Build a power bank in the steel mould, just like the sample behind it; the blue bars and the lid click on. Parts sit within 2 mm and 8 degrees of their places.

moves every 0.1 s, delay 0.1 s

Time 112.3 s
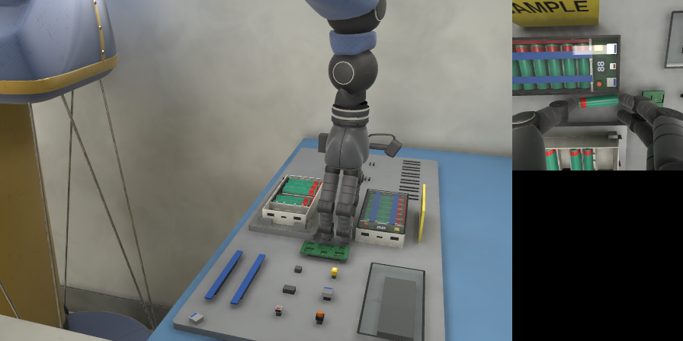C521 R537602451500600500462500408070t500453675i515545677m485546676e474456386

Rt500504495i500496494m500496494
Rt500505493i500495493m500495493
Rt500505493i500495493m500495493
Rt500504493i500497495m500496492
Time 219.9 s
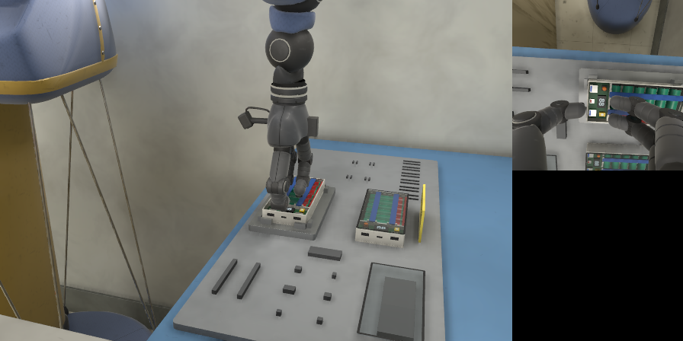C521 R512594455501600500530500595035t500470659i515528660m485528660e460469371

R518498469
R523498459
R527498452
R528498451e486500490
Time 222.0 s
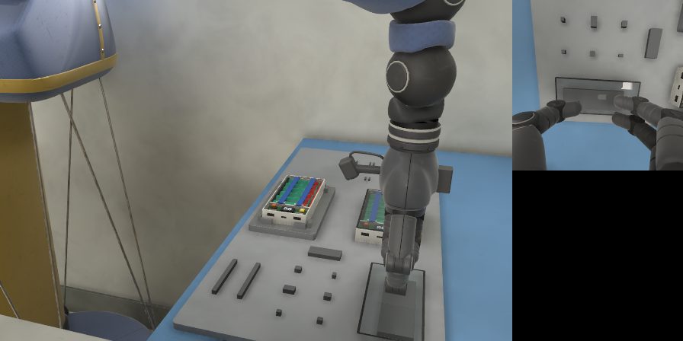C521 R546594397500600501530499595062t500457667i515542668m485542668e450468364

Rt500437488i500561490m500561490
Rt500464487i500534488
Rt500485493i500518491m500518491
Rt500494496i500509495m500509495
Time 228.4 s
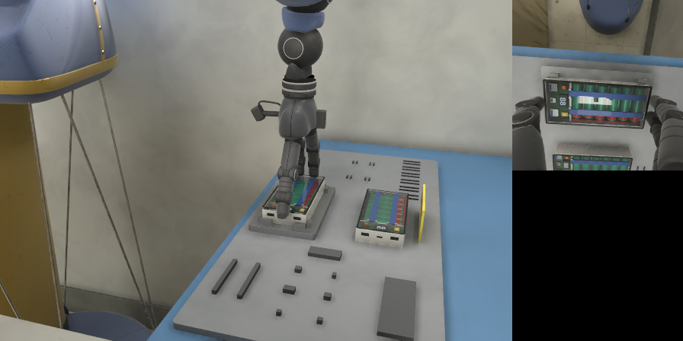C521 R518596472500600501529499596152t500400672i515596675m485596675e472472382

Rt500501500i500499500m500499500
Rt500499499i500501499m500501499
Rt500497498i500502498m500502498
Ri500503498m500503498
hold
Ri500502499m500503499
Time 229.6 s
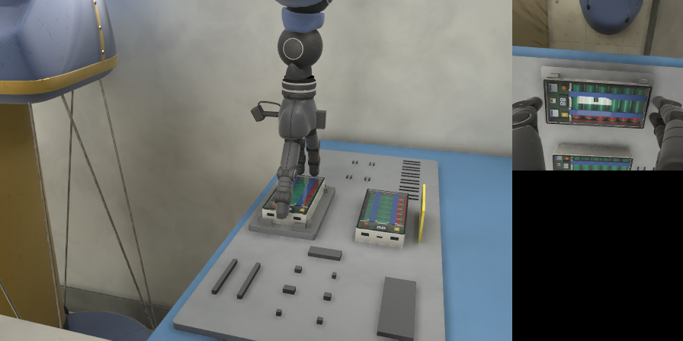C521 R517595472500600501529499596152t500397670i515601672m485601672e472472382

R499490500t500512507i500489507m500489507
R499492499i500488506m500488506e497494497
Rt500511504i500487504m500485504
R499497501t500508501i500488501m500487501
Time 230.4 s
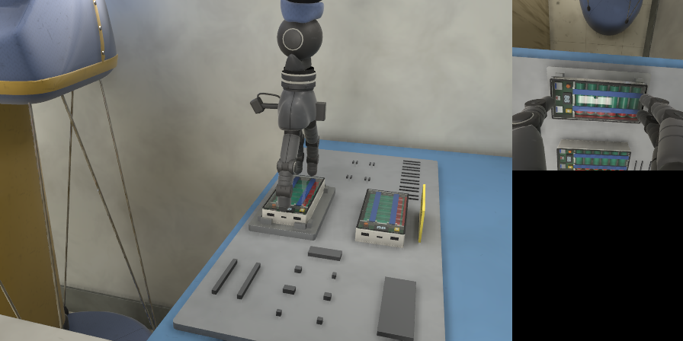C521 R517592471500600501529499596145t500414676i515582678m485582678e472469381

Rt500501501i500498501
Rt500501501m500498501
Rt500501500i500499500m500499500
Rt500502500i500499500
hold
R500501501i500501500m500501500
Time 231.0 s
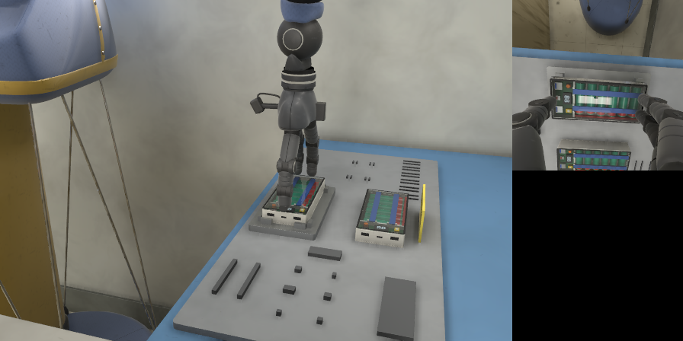C521 R517592471500600501529499596139t500418677i515579679m485579678e472469381

R500503501
R499504501
R499504501
R499506501t500500499
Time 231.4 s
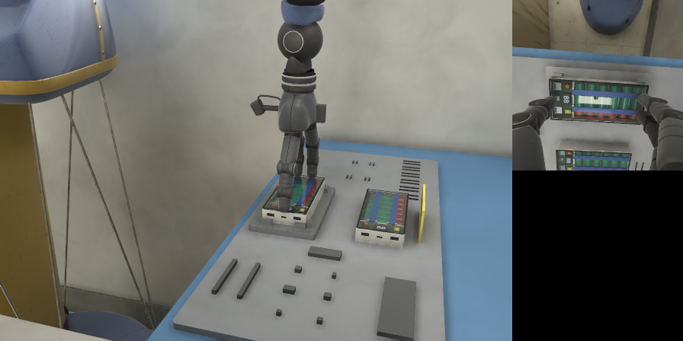C521 R517593471500600501529499596139t500418677i515580678m485580678e472469382

R499508501i500501499
Rm500501499
Rt500501500
R499506501499500500500i500501500
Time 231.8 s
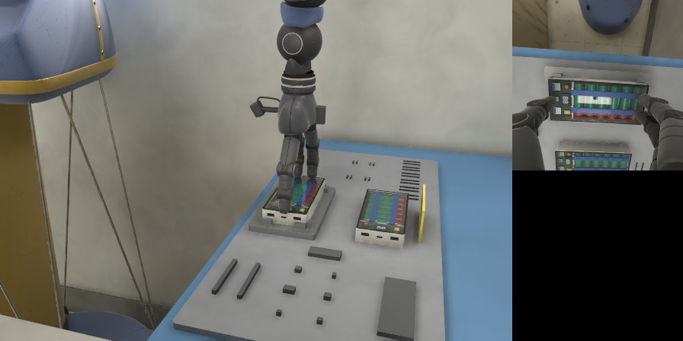C521 R517593471500600501529498596140t500417676i515580677m485581678e471470381

Rt500501501
R499505501t500498501i500504500m500503500
R499501501t500493502i500510501m500509501
R499496501t500486498i500514498m500514498
R499484501t500486497i500514497m500510498e498485499
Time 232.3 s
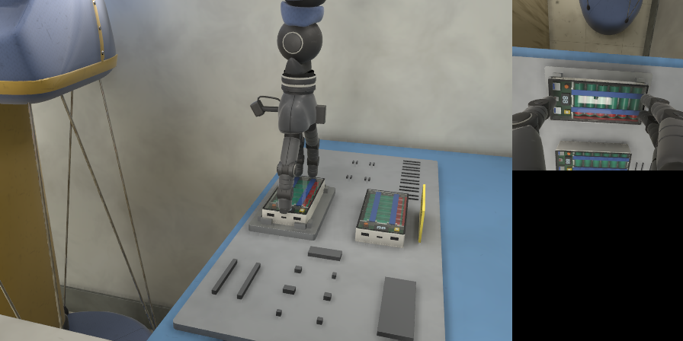C521 R517593471500600501529499596145t500417677i515584678m485585678e472470381

R497471500t500489495i500505498e496467500
R493461502t500497499e493462498
R487459505t500501500i500498500e492468498
R482461507e492464500
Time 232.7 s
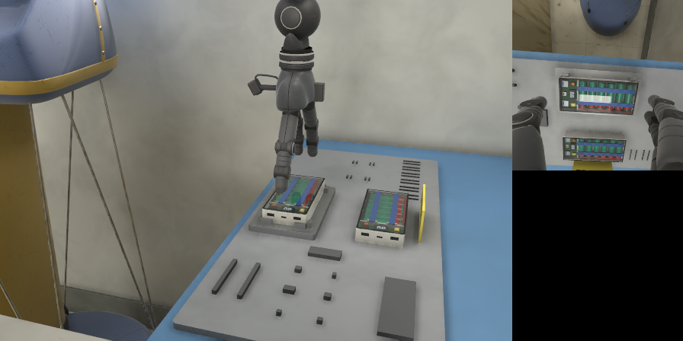C521 R516581472501600501530499596152t500402674i515595676m485595676e471459382

R480465507e492462502
R483475506
R488484505
R494492503
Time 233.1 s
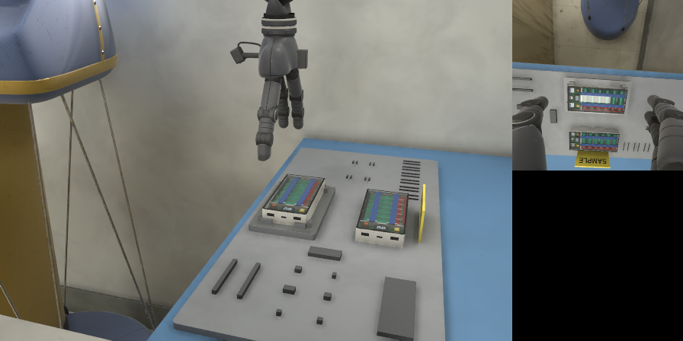C521 R508569474501600501529499596152t500404674i515594676m485595676e468445382

hold
hold
hold
hold
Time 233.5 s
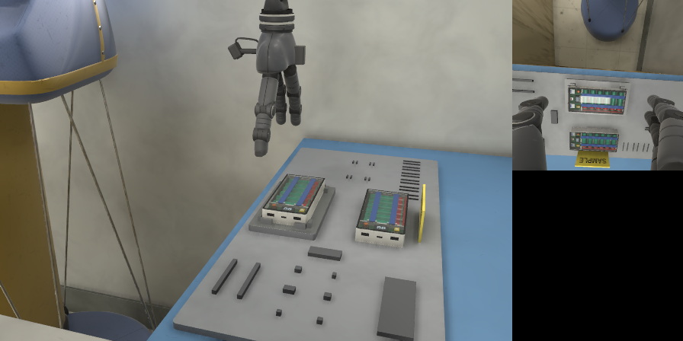C521 R508568474500600501530499596152t500404674i515594676m485595676e467444382

hold
hold
hold
hold
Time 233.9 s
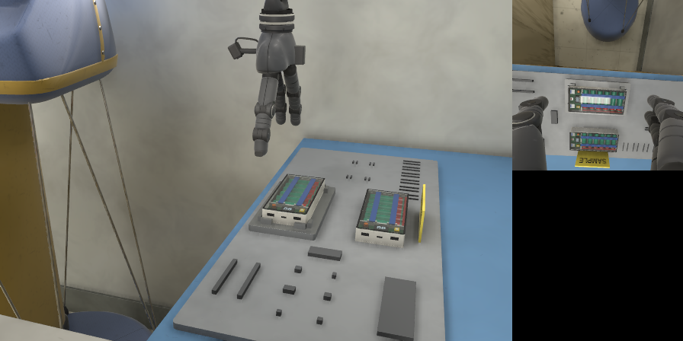C521 R508568474500600501529499596152t500404674i515594676m485595676e467444382

hold
hold
hold
hold
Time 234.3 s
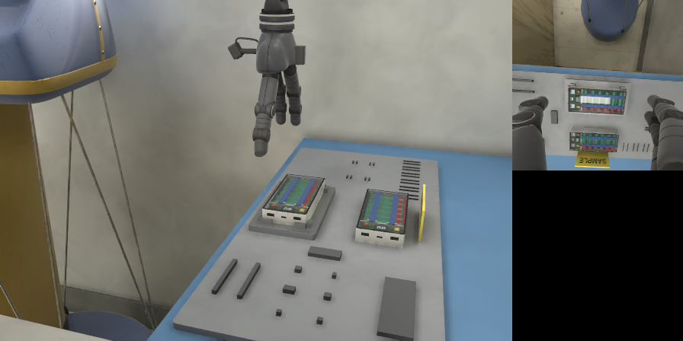C521 R508568474500600501529499596152t500404674i515594676m485595676e467444382

done
